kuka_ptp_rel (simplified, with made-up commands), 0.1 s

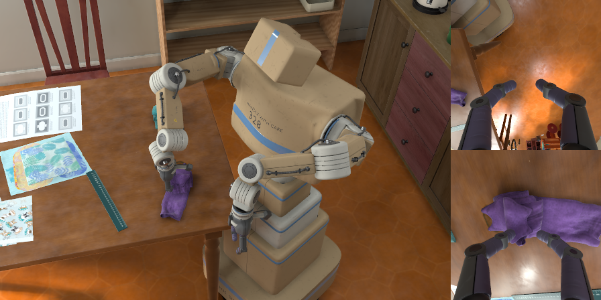R joints 112 0 -130 78 -73 39 119, 383 -189 840, -27 -20 -94, 72 61 -34, 33, tips 0 -25 146, 0 25 147. L joints 130 18 -127 94 -61 29 45, 449 206 936, 8 -3 -100, 49 87 1, 30, tips 0 24 146, 0 -23 147. Torso joints 418. Base. Camera 1100 829 2265, -48 -50 -72, -73 69 1

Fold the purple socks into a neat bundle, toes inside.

R: PTP_REL {A1 -0.71, A2 -0.12, A3 -0.16, A4 -0.06, A5 0.11, A6 -0.61, A7 0.28}
R: GRIP(33.8)
L: GRIP(30.4)
